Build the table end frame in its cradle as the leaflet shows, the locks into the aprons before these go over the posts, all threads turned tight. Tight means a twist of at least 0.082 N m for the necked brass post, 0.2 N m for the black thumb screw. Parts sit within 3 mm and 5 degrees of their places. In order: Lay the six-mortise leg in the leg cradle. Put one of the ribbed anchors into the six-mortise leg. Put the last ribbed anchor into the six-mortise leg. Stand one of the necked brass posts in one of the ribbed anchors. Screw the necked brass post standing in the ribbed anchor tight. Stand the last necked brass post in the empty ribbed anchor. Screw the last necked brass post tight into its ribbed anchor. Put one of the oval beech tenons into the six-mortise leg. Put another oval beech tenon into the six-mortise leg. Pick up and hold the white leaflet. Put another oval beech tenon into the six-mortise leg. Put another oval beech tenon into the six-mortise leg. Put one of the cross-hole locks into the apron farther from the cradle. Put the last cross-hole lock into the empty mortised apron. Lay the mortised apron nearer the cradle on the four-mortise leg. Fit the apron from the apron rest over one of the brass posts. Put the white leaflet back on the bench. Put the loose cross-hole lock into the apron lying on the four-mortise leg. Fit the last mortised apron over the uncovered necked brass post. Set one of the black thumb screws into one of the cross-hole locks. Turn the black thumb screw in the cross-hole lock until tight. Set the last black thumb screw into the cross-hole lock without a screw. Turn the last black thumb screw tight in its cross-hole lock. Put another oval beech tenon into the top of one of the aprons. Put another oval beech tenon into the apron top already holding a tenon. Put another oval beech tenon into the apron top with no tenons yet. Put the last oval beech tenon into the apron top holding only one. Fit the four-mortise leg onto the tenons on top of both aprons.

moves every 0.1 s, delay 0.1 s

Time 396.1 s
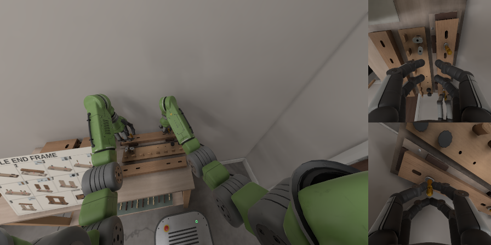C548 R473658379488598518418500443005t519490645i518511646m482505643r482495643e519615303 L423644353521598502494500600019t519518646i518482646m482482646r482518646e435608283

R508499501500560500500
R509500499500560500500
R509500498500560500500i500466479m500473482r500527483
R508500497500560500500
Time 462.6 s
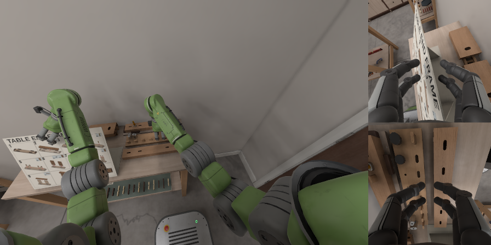C549 R465652361496600501516501401017t519484647i518516646m482516647r482484647e514600299 L349618334435575486507524597040t519528646i518472646m482473646r482527646e426601281

hold
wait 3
L501498498
hold
hold
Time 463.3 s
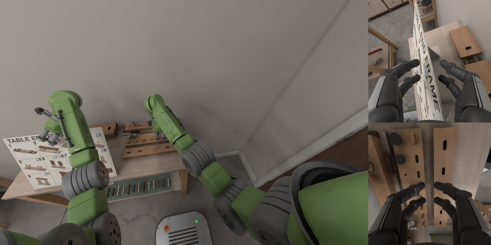C549 R465652361496600501516501401017t519484647i518516646m482516647r482484647e514600299 L349619334435575486507524597040t519528646i518472646m482473646r482527646e426602280

hold
Lt500495500i500505500m500504500r500496500
hold
Lr500496500
Lt500495500i500505500m500504500r500496500
Lt500495500i500505500m500504500r500496500
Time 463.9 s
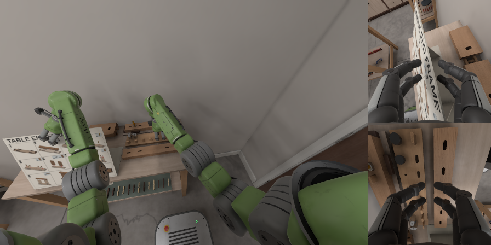C549 R465652361496600501516501401017t519484647i518516646m482516647r482484647e514600299 L349619333435575486507524597031t519524646i518476646m482476646r482524646e426602280

Li500505500r500496500
Lt500495500i500505500m500504500r500496500
Lt500496500i500505500m500504500r500496500
Lt500495500i500505500r500496500
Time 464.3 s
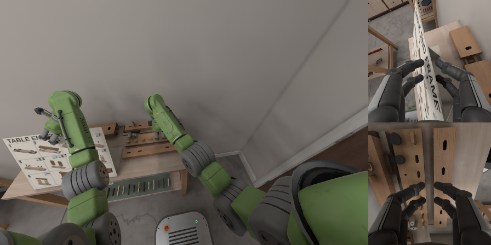C549 R465652361496600501516501401017t519484647i518516646m482516647r482484647e514600299 L349619333435575486507524597021t519518646i518482646m482480646r482520646e426602280

Lt500495500i500505500m500504500r500496500
Lt500496500i500505500m500504500r500496500
Lt500495500i500505500r500496500
Lt500496500i500505500m500504500r500496500
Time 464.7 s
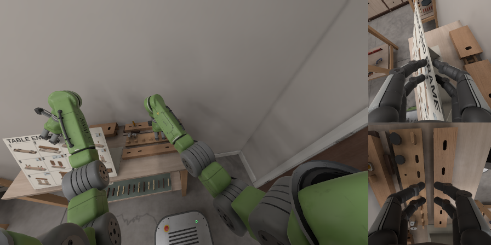C549 R465652361496600501516501401017t519484647i518516646m482516647r482484647e514600299 L349619333435575486507524597009t519512646i518487647m482484646r482515646e426602280

Lt500496500i500500499m500504500r500496500
Lt500495500i500499499r500496500
Lm500504500r500496500
Lm500499500r500496500
